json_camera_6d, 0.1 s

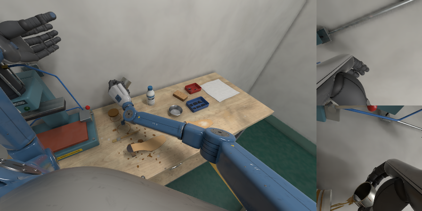R -251 -124 889, 0 -54 84, -78 -53 -33, 60, tips 22 23 176, 34 105 178, 9 104 178, -14 61 79, -31 60 73. L -389 -292 466, 66 -64 39, 63 19 -75, 136, tips 21 15 175, 30 -148 177, 6 -149 178, -18 -150 173, -40 -147 146. Camera 724, 0 -70 -71
{"right": {"position": [-0.251, -0.124, 0.889], "rotation": [-0.623, 0.659, 0.422, -0.782, -0.527, -0.333], "gripper": 0.060, "thumb": [0.022, 0.023, 0.176], "index": [0.034, 0.105, 0.178], "middle": [0.009, 0.104, 0.178], "ring": [-0.014, 0.061, 0.079], "little": [-0.031, 0.060, 0.073]}, "left": {"position": [-0.389, -0.292, 0.466], "rotation": [-0.405, -0.744, -0.531, 0.631, 0.192, -0.752], "gripper": 0.136, "thumb": [0.021, 0.015, 0.175], "index": [0.030, -0.148, 0.177], "middle": [0.006, -0.149, 0.178], "ring": [-0.018, -0.150, 0.173], "little": [-0.040, -0.147, 0.146]}}

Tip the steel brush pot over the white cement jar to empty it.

{"right": {"position": [-0.254, -0.129, 0.879], "rotation": [-0.555, 0.664, 0.501, -0.832, -0.444, -0.333], "gripper": 0.046, "thumb": [0.024, 0.051, 0.171], "index": [0.033, 0.090, 0.175], "middle": [0.008, 0.091, 0.174], "ring": [-0.014, 0.062, 0.079], "little": [-0.031, 0.059, 0.073]}, "left": {"position": [-0.389, -0.292, 0.466], "rotation": [-0.405, -0.744, -0.532, 0.631, 0.193, -0.751], "gripper": 0.136, "thumb": [0.021, 0.015, 0.175], "index": [0.030, -0.148, 0.177], "middle": [0.006, -0.149, 0.178], "ring": [-0.018, -0.150, 0.173], "little": [-0.040, -0.147, 0.146]}}
